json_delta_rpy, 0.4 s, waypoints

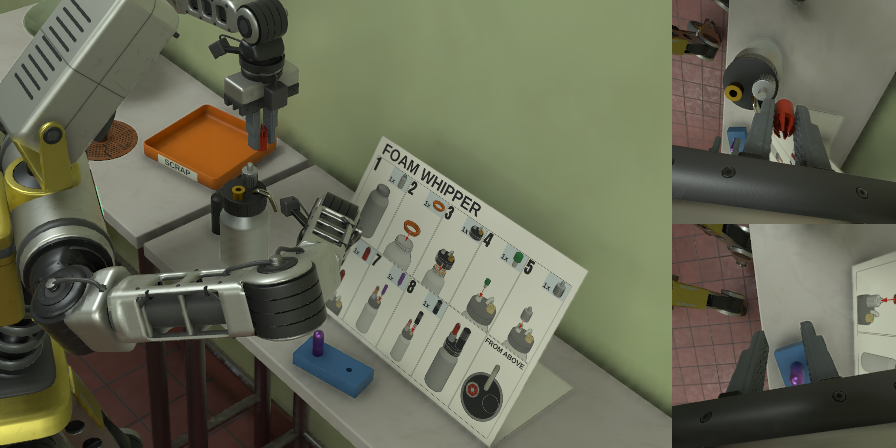R 382 -87 103, -17 30 -94, 87 49 0, 32. L 387 121 263, 1 0 -100, 92 39 1, 19. Base. Camera -15 -1306 1262, 28 74 -62, 95 -31 5

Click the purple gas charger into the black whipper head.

{"right": {"position": {"x": 16.4, "y": -27.9, "z": -1.2}, "rotation": {"roll": -10.6, "pitch": -6.0, "yaw": 12.4}}, "left": {"position": {"x": -23.1, "y": -8.3, "z": -0.8}, "rotation": {"roll": 0.0, "pitch": 0.5, "yaw": 3.5}, "grip": 0.09}, "base": {"forward": -0.1, "left": -0.1, "turn_left": 0.0}}
